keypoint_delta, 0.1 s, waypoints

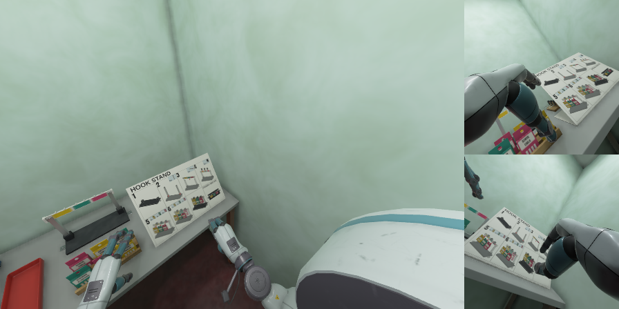R -80 620 382, -49 51 71, -29 -86 42, 15, tips 21 33 153, 23 83 154, 8 54 93. L -369 595 264, -14 64 76, 11 77 -63, 119, tips 21 14 152, 30 -130 154, 6 -130 154. Base. Head -35 33. Camera 742, 0 54 84, 100 0 0

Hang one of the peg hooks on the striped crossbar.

R499500499501500501501500501t500500500i499500500m500500499 L499500499501500501501499499t500500500i500500500m500500500 B498489477 E501500
